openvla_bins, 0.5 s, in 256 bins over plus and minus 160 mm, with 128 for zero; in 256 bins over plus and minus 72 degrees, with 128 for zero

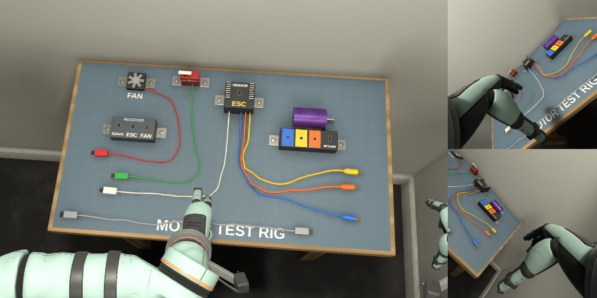R 329 130 760, 0 31 95, 3 -95 31, 61, tips 13 -10 103, 13 88 104, 5 38 70. L -36 132 821, 0 31 95, -3 95 -31, 81, tips 13 10 103, 18 -89 104, 3 -90 105. Base. Camera 979, -1 -31 -95

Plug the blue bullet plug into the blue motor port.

121 127 139 126 140 127 160 128 134 128 127 119 126 128 128 128 128 128 128 128 128 128 255 128 128 128 128 128 128 128 128 128 128 128 128
